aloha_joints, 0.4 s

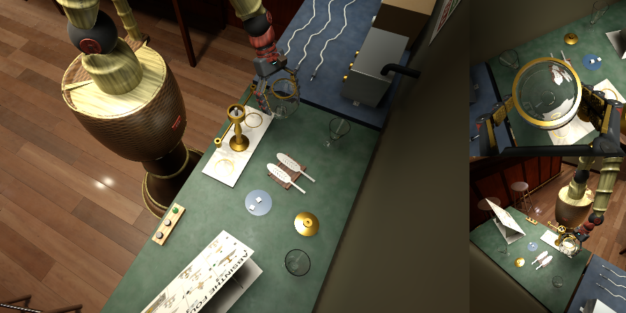R joints -30 11 43 100 -74 30 -50, 568 161 1068, 46 -29 -84, -53 -85 0, 120. Torso joints 407. Base. Camera 701 -433 1862, -23 39 -89, 91 40 -6
[-0.530, 0.197, 0.744, 1.742, -1.290, 0.523, -0.880, 0.91, 0.407, 0.000, 0.000, 0.000]

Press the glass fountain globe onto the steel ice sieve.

[-0.492, 0.006, 0.616, 1.981, -1.157, 0.507, -1.113, 0.84, 0.407, 0.000, 0.000, 0.000]
